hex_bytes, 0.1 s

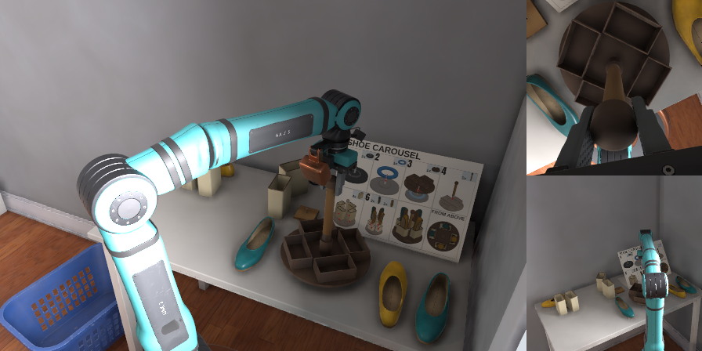R 182 655 979, 0 100 0, 74 0 -67, 37. Camera 925, 0 53 85, 100 0 0

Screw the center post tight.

8008008008008015AE905
